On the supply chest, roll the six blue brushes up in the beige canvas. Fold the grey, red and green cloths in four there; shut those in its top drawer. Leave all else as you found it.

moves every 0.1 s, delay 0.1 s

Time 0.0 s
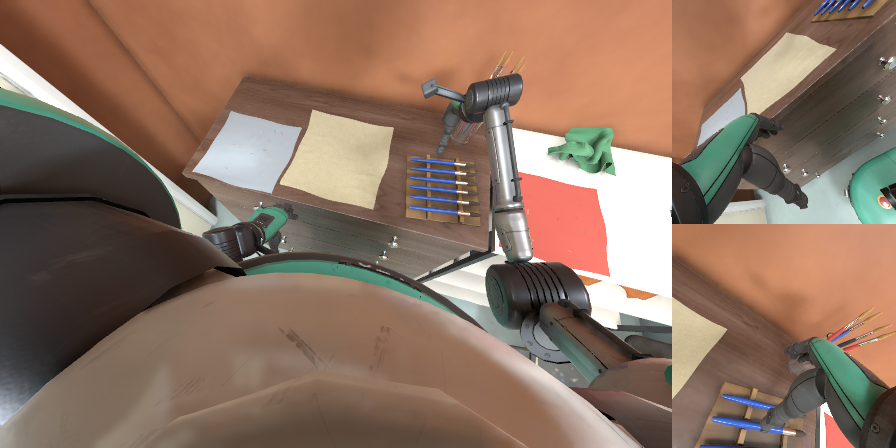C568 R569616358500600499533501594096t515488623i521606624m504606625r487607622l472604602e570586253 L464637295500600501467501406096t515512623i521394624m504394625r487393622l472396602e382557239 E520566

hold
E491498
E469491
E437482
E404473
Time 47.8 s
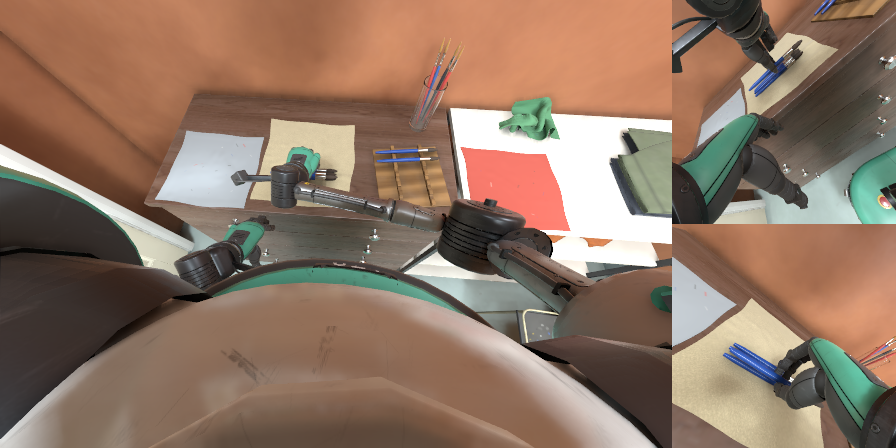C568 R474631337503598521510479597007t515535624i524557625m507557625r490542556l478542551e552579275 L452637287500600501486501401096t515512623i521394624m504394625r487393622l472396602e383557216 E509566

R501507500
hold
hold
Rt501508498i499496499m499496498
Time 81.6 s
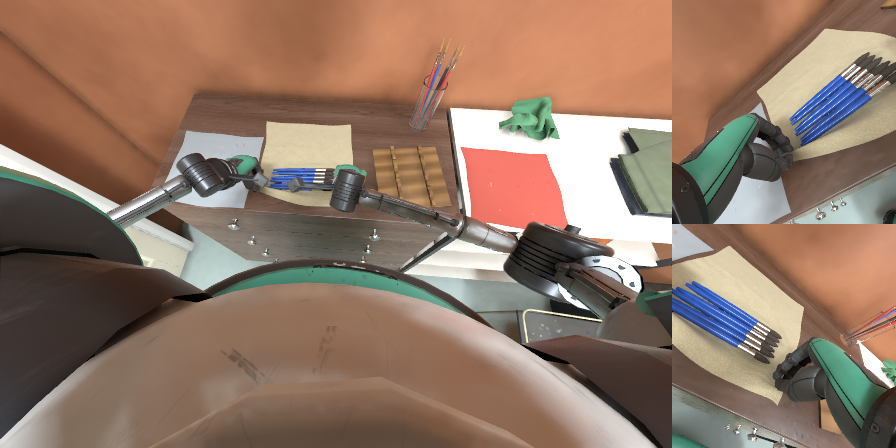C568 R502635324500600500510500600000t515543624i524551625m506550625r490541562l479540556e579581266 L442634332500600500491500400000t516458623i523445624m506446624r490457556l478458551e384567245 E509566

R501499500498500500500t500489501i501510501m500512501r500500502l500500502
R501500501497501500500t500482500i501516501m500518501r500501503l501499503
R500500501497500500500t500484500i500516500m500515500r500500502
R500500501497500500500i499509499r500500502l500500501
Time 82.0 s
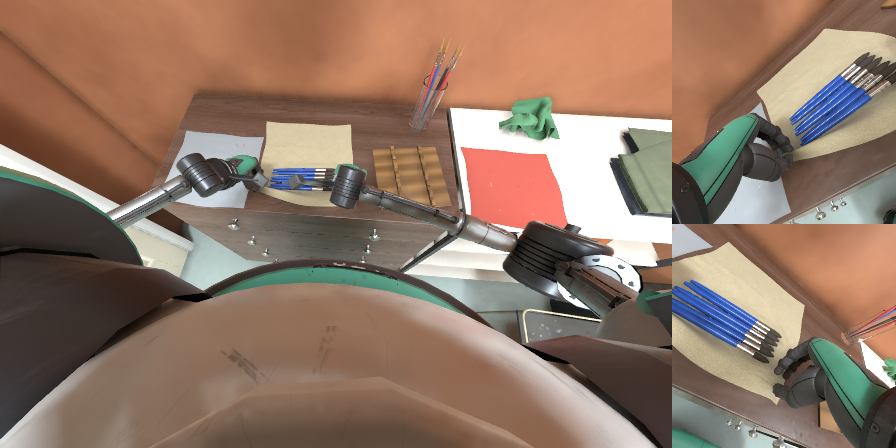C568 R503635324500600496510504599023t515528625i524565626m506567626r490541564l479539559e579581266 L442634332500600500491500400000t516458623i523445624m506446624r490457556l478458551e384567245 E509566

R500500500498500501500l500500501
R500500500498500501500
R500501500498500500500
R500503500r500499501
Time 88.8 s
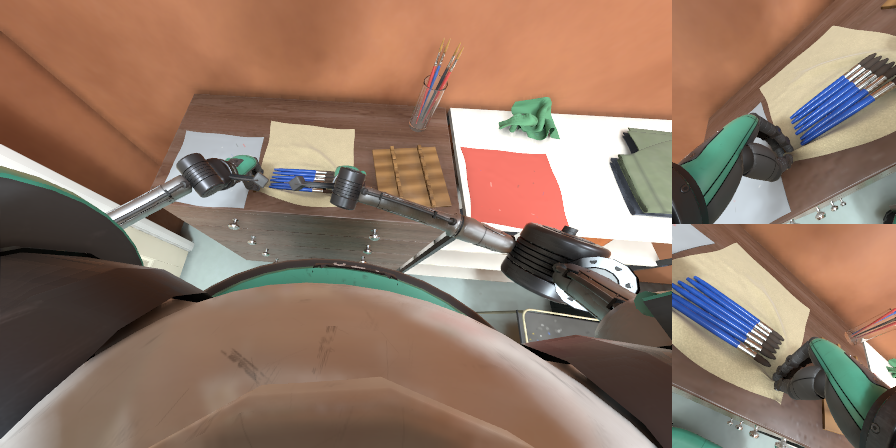C568 R502637324500600497510504599000t515540626i523548625m506550626r491541557l478541552e579582266 L442634332500600500491500400000t516458623i523445624m506446624r490457556l478458551e384567245 E509566

Rr499501499
Rr500502499
hold
hold
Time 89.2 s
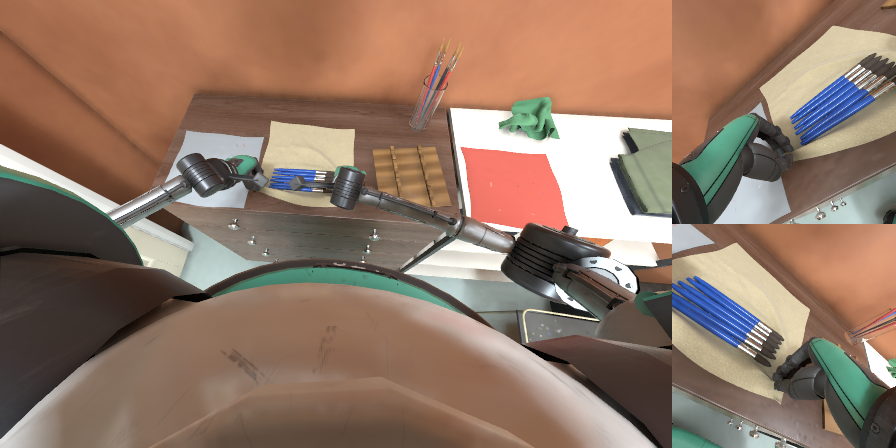C568 R502637324500600497510504599000t515540626i523548625m506550626r490543556l478542551e579582266 L442634332500600500491500400000t516458623i523445624m506446624r490457556l478458551e384567245 E509566

hold
hold
hold
R501501499
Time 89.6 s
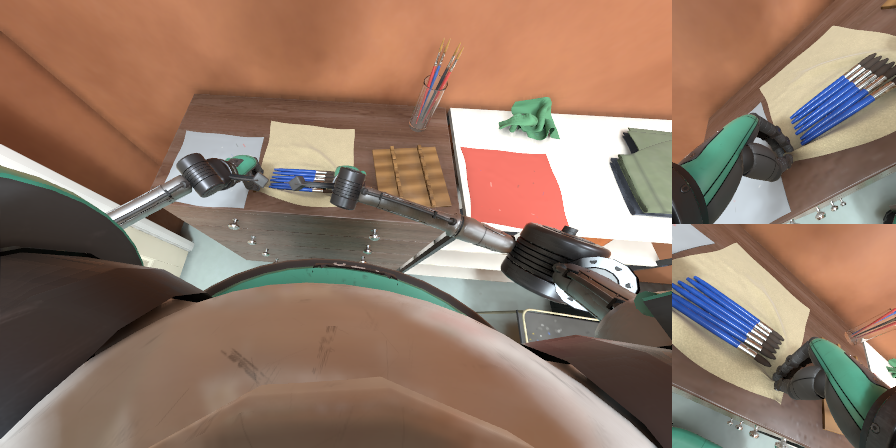C568 R502637324500600497510504599000t515540626i523548625m506550626r490543556l478542551e579582266 L442634332500600500491500400000t516458623i523445624m506446624r490457556l478458551e384567245 E509566

R501497499
R501494500501501500500
R500492500
R500495499501500500500
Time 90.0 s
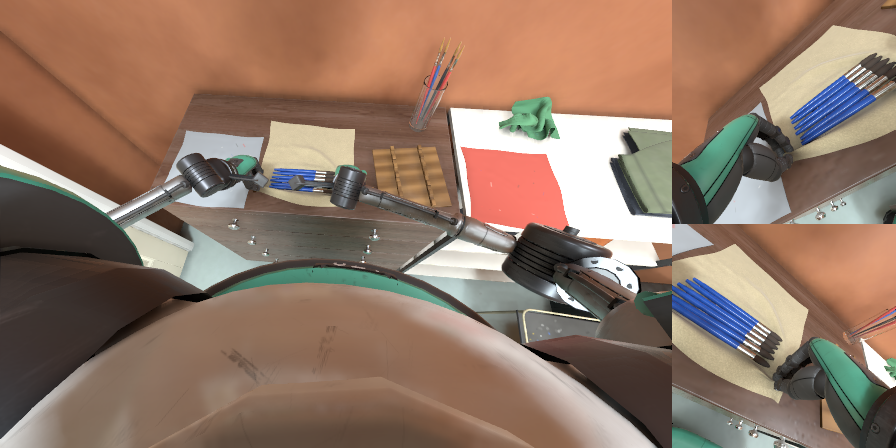C568 R503635324500600497510503599000t515540626i523548625m506549626r490543556l478542551e579582265 L442634332500600500491500400000t516458623i523445624m506446624r490457556l478458551e384567245 E509566

hold
hold
hold
R500498503499500500500t501518494i498492497 L500498503499500500500t500494498i500504499m500503499
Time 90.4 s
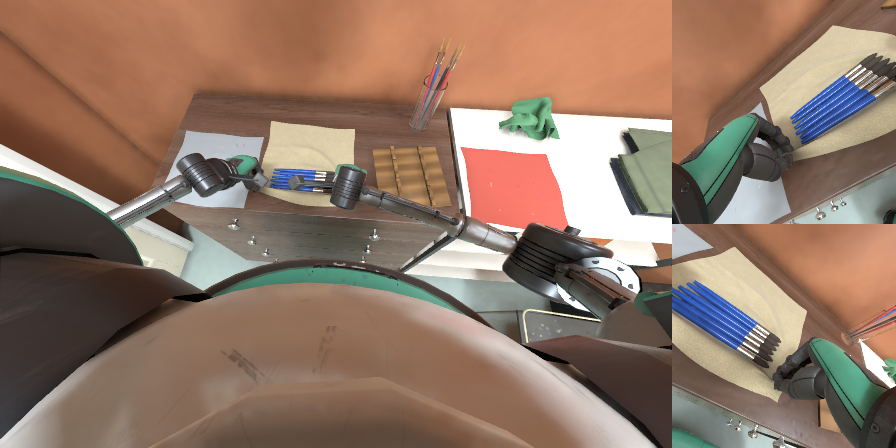C568 R503635324500600498510502599000t515540626i523548625m506549626r490543556l478542551e579582265 L442634332500600500491500400000t516458623i523445624m506446624r490457556l478458551e384567245 E509566

R501496505498500500500t502525491i497489496m499488494 L500496505497500500500t501488495i499507498m500506498
R501495506497500500500t502526490 L501496505496500500500t501486494i499508497m500507497
R500496505497500500500m500488493 L501496505497500500500
R500496505497500501500m502493496 L501496505497501501500i498508497
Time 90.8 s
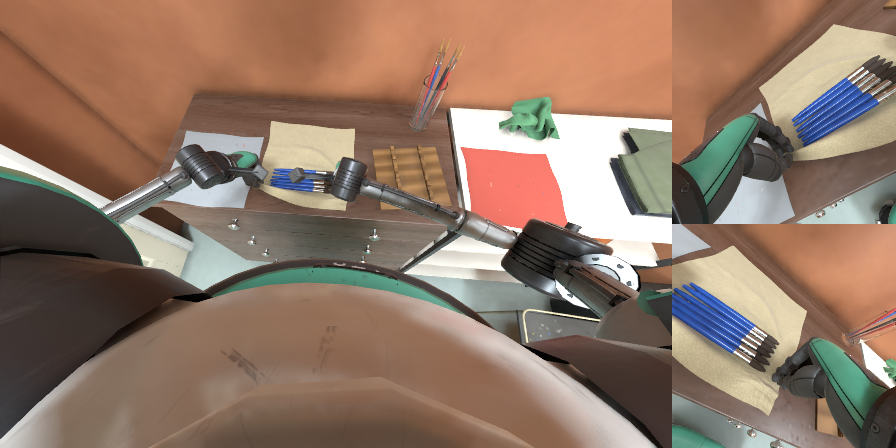C568 R503633326500600494510506599000t514548624i525547625m503545624r490543556l478542551e579581267 L442633334500600496491496401000t516457623i524446625m507447624r490457556l478458551e385567247 E509566

R500496505497500501500 L501496505496501501500
R501496506498500500500m498492495 L501496506497500500500t501485494
R501496505498500500500t498495500i498502500m499505500r500499504l501499503 L501496506497500500500m499507497
R501496505497500500500r500498506l501498505 L500496505497500500500
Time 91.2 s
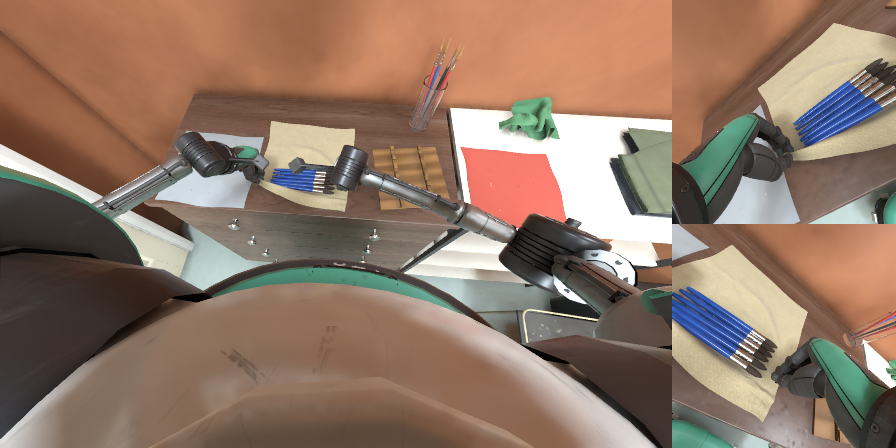C568 R503632328499600490510510599000t517548624i526548625m507546625r490543556l478542551e578580268 L442631336499600491490491401000t516457623i523446625m507447624r490457556l478458551e386568251 E509566

R501496505497500500500t498495501r500498507l501498506 L500496505496500500500
R501496505497500501500t499501499i498497499m500501500r500499503l500499503 L501496505497500500500i499509497
R500496505497500501500t499499500i499498500m500502502r500500499l500501500 L501496505497500501500
Rt498498500r500500498l500501499
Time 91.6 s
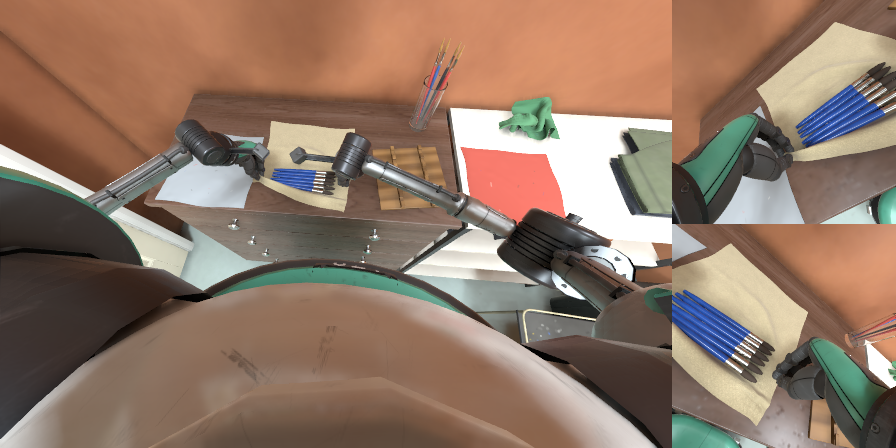C568 R503630330498599486510514598000t516548623i525551626m506547623r490541563l479539557e577579270 L443630338499599486490486401000t516458623i524446625m507447624r490457556l478458551e387569254 E509566

Rt498497500i500499500m499503502r500500499 L500499501
Rt498497500r500500501
Rt499497500m499504502l500499501 L500499500
Rt499498500
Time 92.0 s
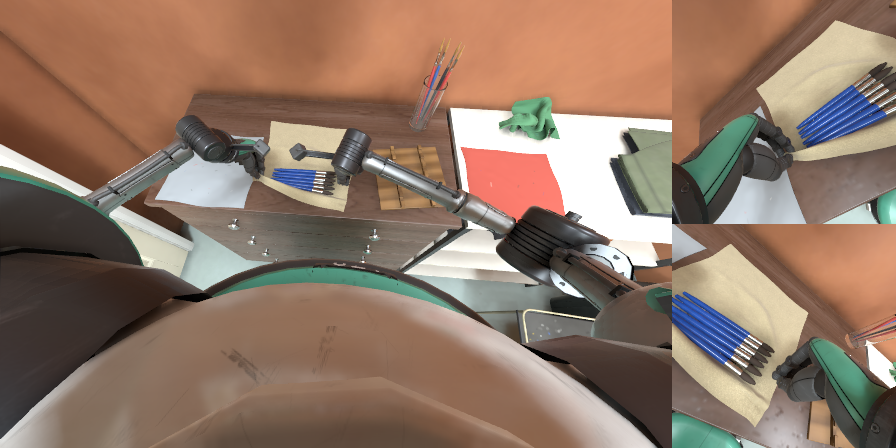C568 R503629330498599485510515598000t515547622i525551626m505547624r490541562l479540556e577579271 L443629339498599485490485402000t516458623i524446625m506447624r490457556l478458551e388569255 E509566

Ri501500500m499504502l501500500
Rt499493501i502508502m499506502
Rt499480504i503523504m499515505r500497509l501498503
Rt497458504i500541501m498538507r498506539l502497522
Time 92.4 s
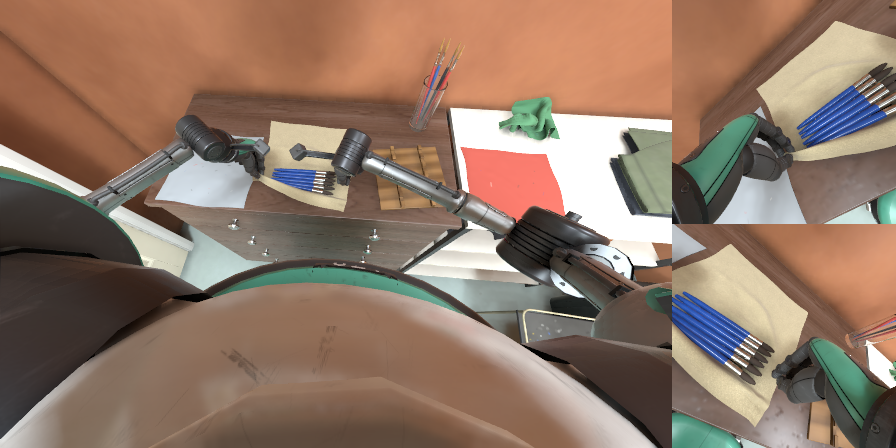C568 R503630330498599485510515598000t516544622i527556627m504550625r490541563l479540557e577579270 L443629339498599485490485402000t516458623i524446625m506447624r490457556l478458551e388569255 E509566

Rt500453501i496544497m499546503r497539557l498516546
Rt501459496i497528496m500539498r496565545l492551545
Rt501477496i496516496r498551520l490563522
Ri497507498m501509497r501526501l495542501
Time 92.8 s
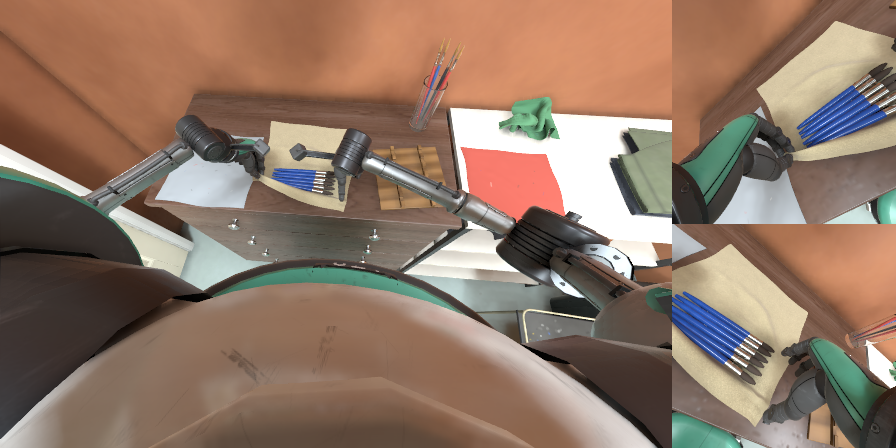C568 R503630330498599485510515598093t515492624i525601626m503599629r486588623l474571609e577579271 L443629339498599485490485402000t516458623i524446625m506447624r490457556l478458551e388569255 E509566

Rm500505497r501512498l500520494
Ri499502499m500504498l501509496
Rt501500500m500502499
Rt501507502i499495501m501498499r500499500l500501500
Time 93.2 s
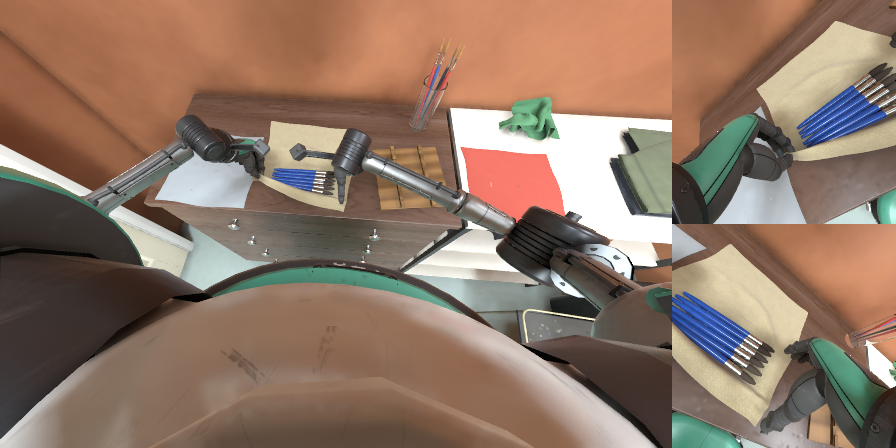C568 R503630330498599485510515598096t515487622i522606624m503607626r487606622l472604603e577579271 L443629339498599485490485402000t516458623i524446625m506447624r490457556l478458551e388569255 E509566

R500500499501500500500t500514502i499488502m501492500r500492500l500496502
R499500496502501499500t500517501i499484501m501488499r500488500l500492504
R498500495502501499500t500513500i500487500m500488500r500488500
R497499494502500500500t500511500i500489500m500488500r500488500l500494503
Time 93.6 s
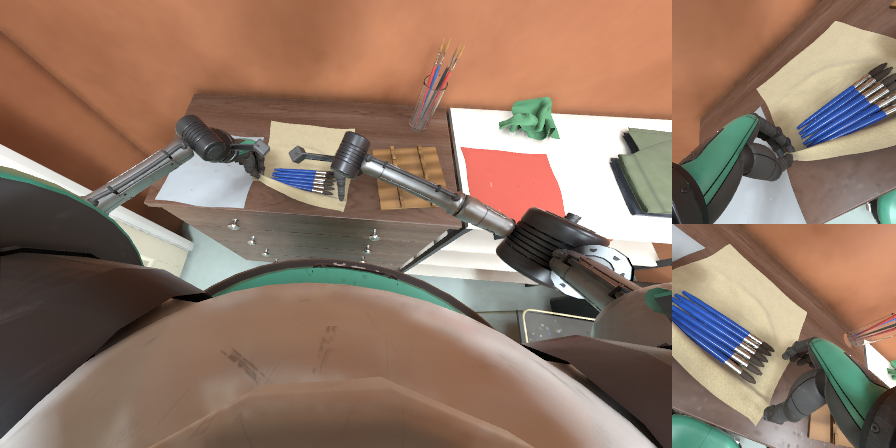C568 R503630329499599487511513598076t515502624i521592626m504596625r487596622l472598606e577579270 L443629339498599485490485402000t516458623i524446625m506447624r490457556l478458551e388569255 E509566

R498500495503501500500t500513500i500488500m500488500r500488500l500493503
R498501495503501500500t500513500i500488500m500488500r500488500l501491502
R498500495502500500500t500505500i500495500m500488500r500488500l501489501
R499500495502501499500t500502500i500496500m500495500r500495500l500488500
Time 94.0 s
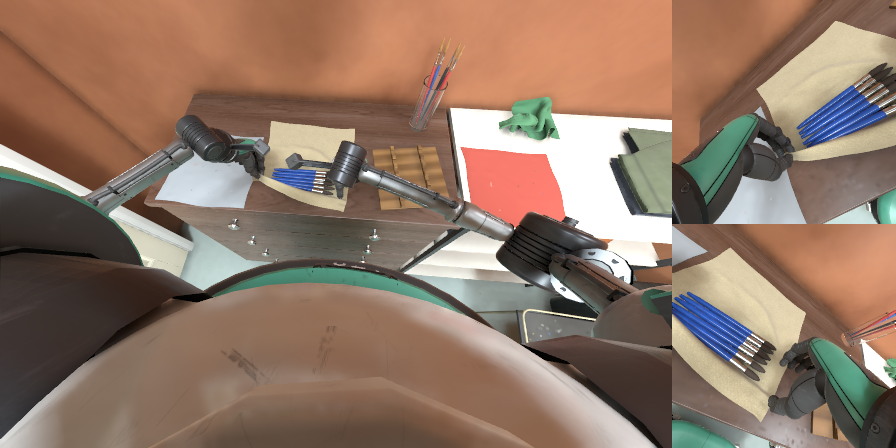C568 R502630327499600491512509599047t515517624i521577625m504581625r487581622l473587609e577580269 L443629339498599485490485402000t516458623i524446625m506447624r490457556l478458551e388569255 E509566

R499501495503501499500t500502500m500495500r500496500l500496500
R498501495t500501500m500501500l500496500
R499500496502501500500t500499500i500499500m500499500l500499500
R499500496503501500500t500501500i500499500l500497500
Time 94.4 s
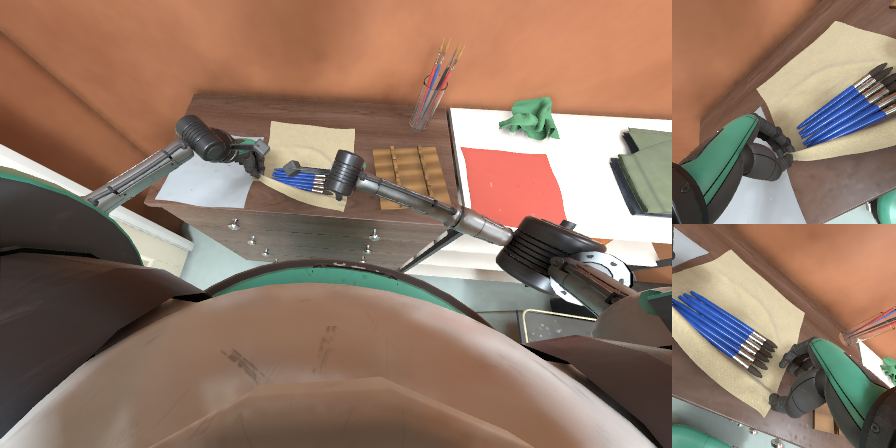C568 R501630326499600494513506599043t515518624i521575625m504577625r488575622l473579609e577581268 L443629339498599485490485402000t516458623i524446625m506447624r490457556l478458551e388569255 E509566

R499501496503501499500t500505500i500497500m500498500e501499500
R499502496502501499500t500501500i500499500m500500501l500499500
R499502496t499500500i500501500m500499500
R499502496501500500500t500499500m500499500
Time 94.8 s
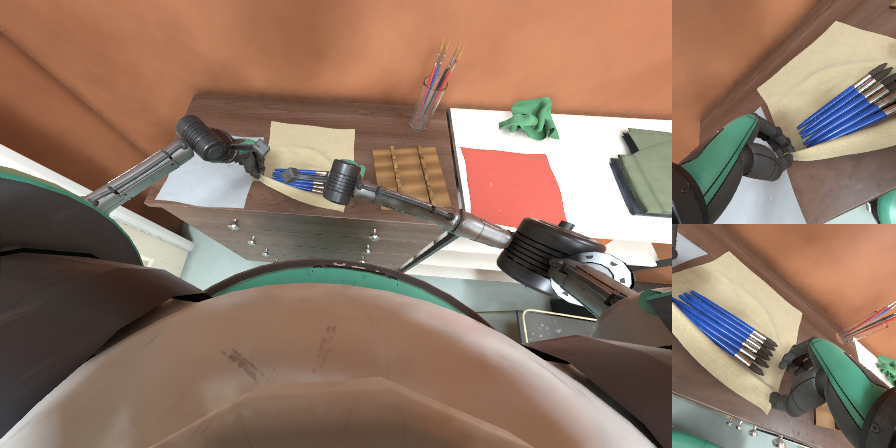C568 R501631324500600498514502599039t515520624i521573625m504576626r488575622l473577609e577581267 L443629339498599485490485402000t516458623i524446625m506447624r490457556l478458551e388569255 E509566

R500503497i500501500
R500506497
R500507497
R500507497
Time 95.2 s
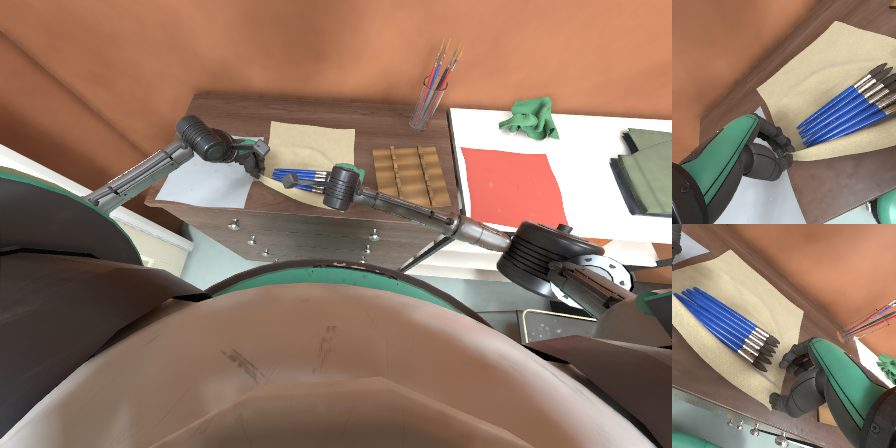C568 R501633323500600499514501599040t515519624i521574625m504575625r488575622l473577609e577582266 L443629339498599485490485402000t516458623i524446625m506447624r490457556l478458551e388569255 E509566

R500505498
hold
hold
hold
R500502500
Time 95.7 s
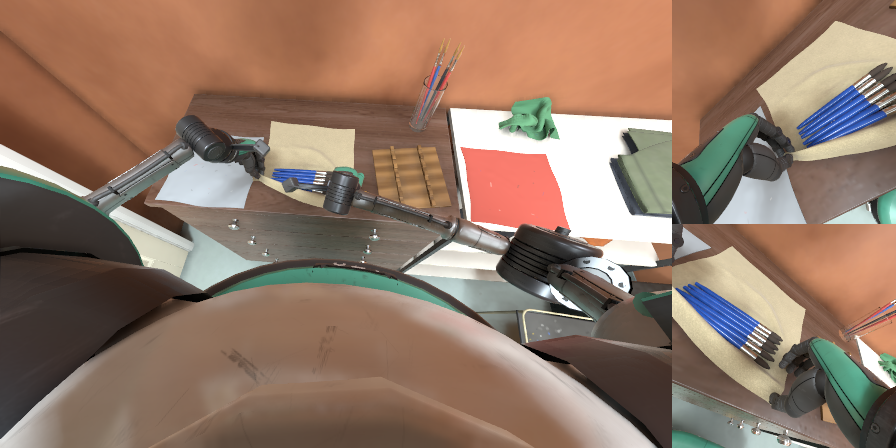C568 R501634322500600499514501599040t515519624i521574625m504575625r488575622l473577609e577583266 L443629339498599485490485402000t516458623i524446625m506447624r490457556l478458551e388569255 E509566

R500504501
R500505501500500501500
R500504500
R501503500
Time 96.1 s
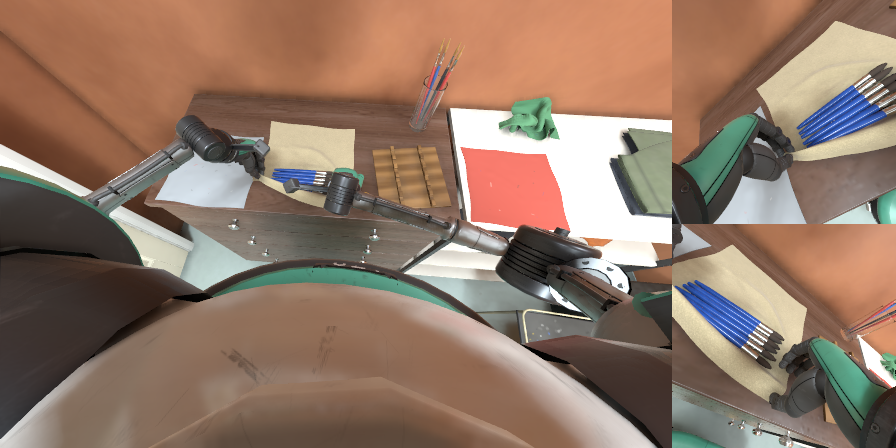C568 R501636322500600498514502599040t515519624i521574625m504575625r488575622l473577609e577583265 L443629339498599485490485402000t516458623i524446625m506447624r490457556l478458551e388569255 E509566

hold
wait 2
R500500500
R500502500
R500503500
